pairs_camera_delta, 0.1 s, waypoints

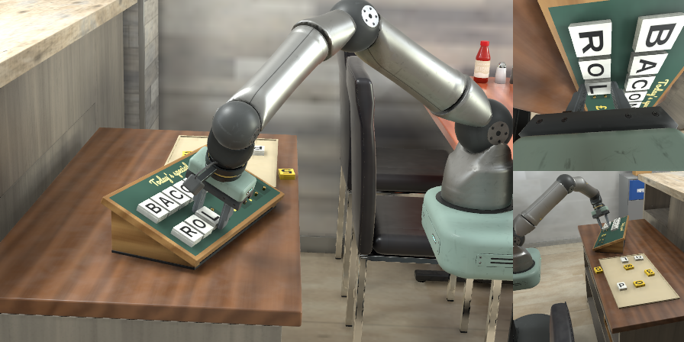R -82 75 1520, -22 66 71, -82 -52 23, 43. Camera 590, 3 -95 -30

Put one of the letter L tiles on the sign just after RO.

position x=-1 y=+2 z=+1 rotation rx=+0.7 ry=+0.1 rz=-0.5 grip=-9
